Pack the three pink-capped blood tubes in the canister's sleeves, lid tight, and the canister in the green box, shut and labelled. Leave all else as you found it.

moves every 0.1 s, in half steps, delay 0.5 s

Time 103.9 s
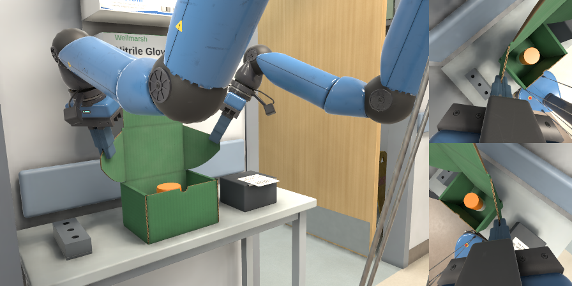C510 R498539477450586506512500599002e584512419 L440539440509592537597501474002e491503362

R480510473505548505500 L529506508506452501500
R484514474509538509500 L527512504511462505500
R491518477512528512500 L522514499515474508500
R499522482516516514500 L517518493520486511500
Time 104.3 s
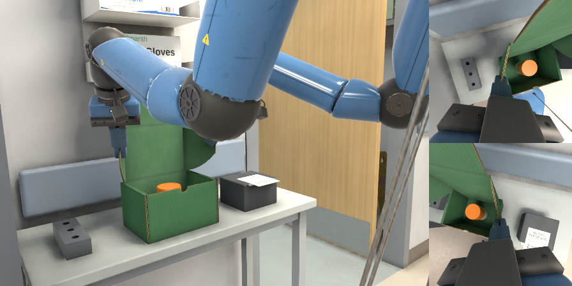C510 R495539468457586528555500584002e585513413 L448539439492592538598500521002e501508358

R506524485518506516500 L513520490520496513500
R510524488520498515500 L510520488520504515500
R511524490522494513500 L506522487520506515500
R511526492522494513500 L506522487520506515500
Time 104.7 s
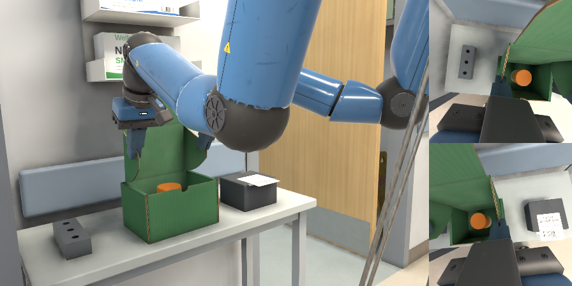C510 R491540462467582546581500559002e583513409 L454540441475590537584500555002e509511354

R509526493522496513500 L505522489520504515500
R507524493522496513500 L505522489520504515500
R505522495522494511500 L503522492518506516500
R504518497517496508500 L501518494514504512500
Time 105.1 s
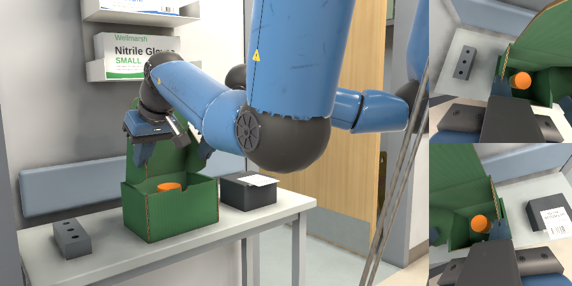C510 R492545459461570560585501553002e592515405 L457544439464579550581500559002e517514342

R502512498511496506500 L501512494509504509522
R502508500507498503500 L501508496
L500504498500502502500
hold
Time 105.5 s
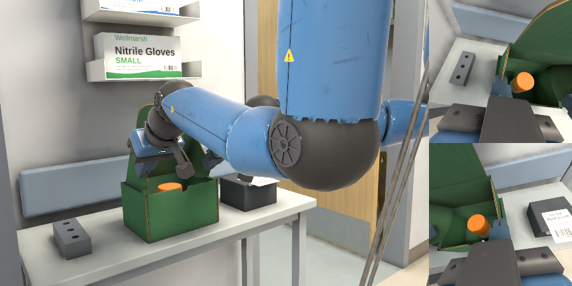C510 R493550457453556569583500556002e600516403 L458548437458567561582500557002e523516330

hold
R500500500
hold
hold
